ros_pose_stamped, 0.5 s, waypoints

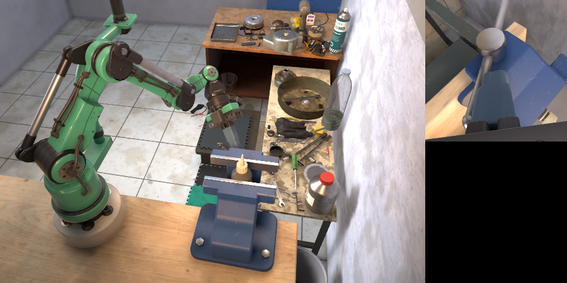R 291 200 82, 48 -64 -60, 78 0 63, 0. Camera 367 -325 654, -17 67 -72, 98 21 -4
pose: {position: {x: 0.2908, y: 0.1996, z: 0.0816}, orientation: {x: 0.707, y: 0.547, z: -0.006, w: 0.448}}
gripper: {position: 0.0000}

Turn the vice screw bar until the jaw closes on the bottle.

pose: {position: {x: 0.3068, y: 0.1984, z: -0.0037}, orientation: {x: 0.706, y: 0.551, z: -0.015, w: 0.446}}
